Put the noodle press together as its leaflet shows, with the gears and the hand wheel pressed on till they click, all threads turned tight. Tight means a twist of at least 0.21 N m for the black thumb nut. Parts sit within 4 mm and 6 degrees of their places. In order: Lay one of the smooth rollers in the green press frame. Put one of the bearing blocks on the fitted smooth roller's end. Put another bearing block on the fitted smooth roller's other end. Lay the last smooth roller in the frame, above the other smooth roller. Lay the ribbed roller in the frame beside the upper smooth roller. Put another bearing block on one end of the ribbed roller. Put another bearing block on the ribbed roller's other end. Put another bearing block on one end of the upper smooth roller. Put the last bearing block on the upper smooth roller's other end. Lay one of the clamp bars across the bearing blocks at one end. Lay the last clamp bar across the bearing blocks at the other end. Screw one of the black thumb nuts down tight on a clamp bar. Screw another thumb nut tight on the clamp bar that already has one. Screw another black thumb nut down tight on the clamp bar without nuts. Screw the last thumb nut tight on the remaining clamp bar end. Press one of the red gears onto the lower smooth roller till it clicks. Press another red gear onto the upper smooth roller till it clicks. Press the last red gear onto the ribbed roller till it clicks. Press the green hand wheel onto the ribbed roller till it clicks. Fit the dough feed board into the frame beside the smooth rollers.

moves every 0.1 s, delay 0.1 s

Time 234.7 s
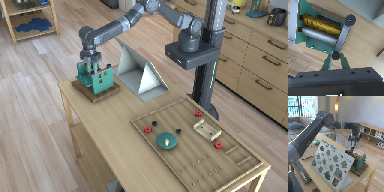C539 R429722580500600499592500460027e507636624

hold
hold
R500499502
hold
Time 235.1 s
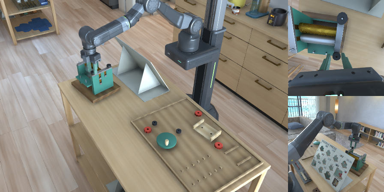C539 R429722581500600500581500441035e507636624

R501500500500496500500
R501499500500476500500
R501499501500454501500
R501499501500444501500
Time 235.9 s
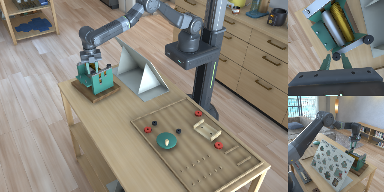C539 R429722581500600500593500538035e507636624

R501500501500442500500
R501499501500442500500
R501499501500442500500
R501499501500442500500
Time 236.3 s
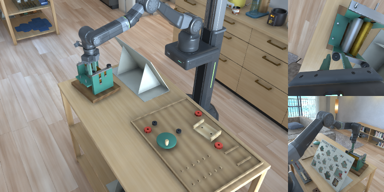C539 R429722581500600500530500595035e507636624

R501499501500443500500
R501499501500443500500
R501499501500442501500
R501499501500442501500
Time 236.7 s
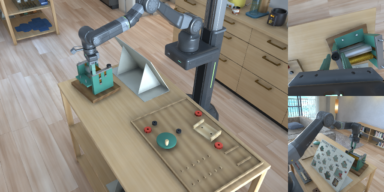C539 R429722581501600500446501584035e506636624

R501499500500442500500
R501499500501442500500
R501500501500442500500
R501499501500442500500
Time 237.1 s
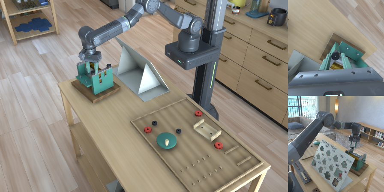C539 R429722581500600500401500513035e507636623

R500499501500442500500
R500499500500442500500
R501499501500443500500
R501499501500443501500
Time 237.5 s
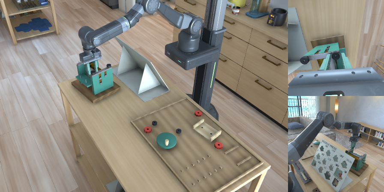C539 R429722581501600500427501432035e506637623

R501499501500444501500
R501499501500452500500
R500499501500464500482
R500499501500480500500
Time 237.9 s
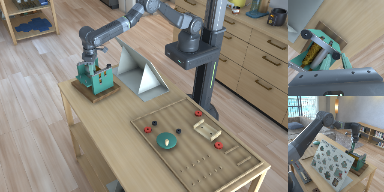C539 R429722581500600501499501400035e507636623

hold
hold
hold
hold
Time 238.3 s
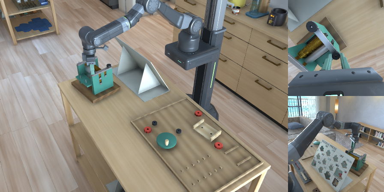C539 R429722580500600500517500401027e507636623

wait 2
R501500502500524500500
R501500502500548500500
R501500502500556500500
R501500502499557500500
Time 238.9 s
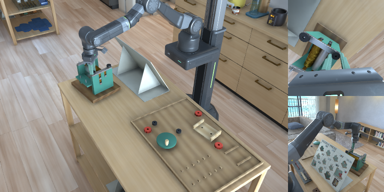C539 R429722581500600501472500404027e507636623

R501500501499557500500
R500500501500556500500
R500500501500556500500
R500500500500556500500
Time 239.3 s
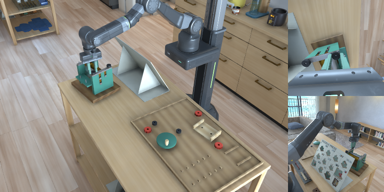C539 R429722581500600500409500458027e507636624

R500500500500556500500
R499500500500557500500
R499500500500557500500
R499500500499556501500
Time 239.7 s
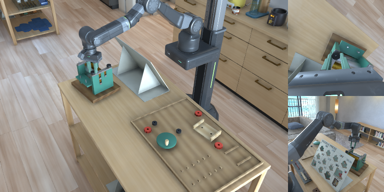C539 R429722581501600501409500541027e507637623

R498500500499556501500
R498500500500557501500
R498500501500557501500
R498500501500556501500
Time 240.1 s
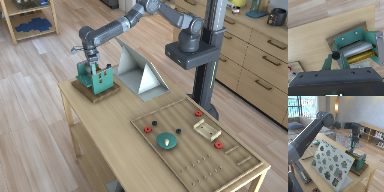C539 R430722581501600500461500592027e507637623

R497500501500556501500
R497500501500556501500
R497500502500557501500
R498500502500555501500
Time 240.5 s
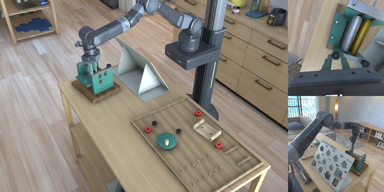C539 R430722580501600499552500585026e507637623

R498500503501546501500
R498500503501537501500
R498500503501533501500
R498500503500531501500
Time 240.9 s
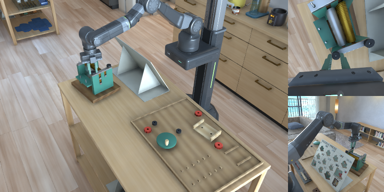C539 R429722580500600499594500535026e507636623

R499500503500525501500
R499500503500518501500
R499500503501509500500
hold
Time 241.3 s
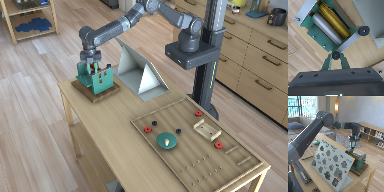C539 R429722580500600499600500504026e507636624

hold
R499500504500511501500
R499500504500521501500
R499500504501521500500
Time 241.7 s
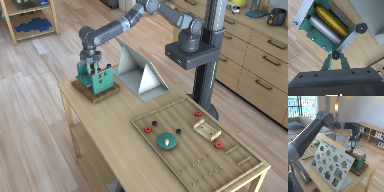C539 R429722580500600499600500490026e507636624

R499500503501517500500
R499500503501510500500
hold
hold
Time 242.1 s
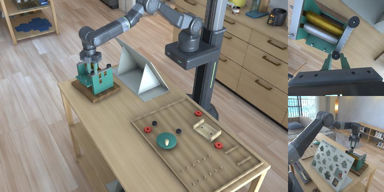C539 R429722580500600500595500470026e507636623

R500500503500511501500
R500500503500521500500
R500500503500521500500
R500500503501516500500
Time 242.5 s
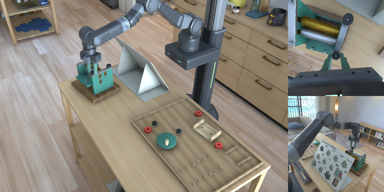C539 R429722580500600499588500452026e507636624

R500500503501509500500
hold
hold
R501499501500500500500
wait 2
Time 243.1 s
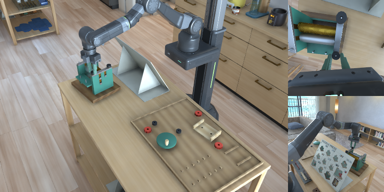C539 R429722580500600500581500441026e507636623

hold
R500499501500500500510
R500499501500500500508
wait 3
R501499501
